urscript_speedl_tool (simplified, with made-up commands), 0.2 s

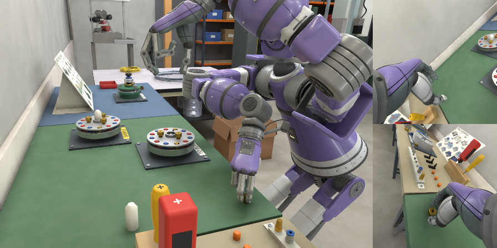R 164 408 613, 0 100 0, -39 0 -92, 28, tips 15 25 124, 24 67 125, 6 69 125, -10 40 66. L -35 94 613, 0 100 0, 99 0 10, 44, tips 15 -17 124, 24 -77 126, 6 -76 125, -10 -40 66. Base. Camera 436, 1 34 94, 100 -2 0

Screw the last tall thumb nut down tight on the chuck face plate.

right: speedl(in_tool([0.001, 0.005, 0.020, 0.00, 0.00, 0.00]), a=5)
right: rq_move(199)
right: set_thumb([0.000, 0.011, 0.000])
right: set_index([0.000, -0.017, 0.002])
right: set_middle([0.000, -0.010, 0.000])
right: set_ring([0.000, 0.000, 0.000])
left: speedl(in_tool([0.000, 0.000, 0.000, 0.00, 0.00, 0.00]), a=5)
left: rq_move(137)
left: set_thumb([0.000, 0.000, 0.000])
left: set_index([0.000, 0.000, 0.000])
left: set_middle([0.000, 0.000, 0.000])
left: set_ring([0.000, 0.000, 0.000])
set_base([0.000, 0.000, 0.00])
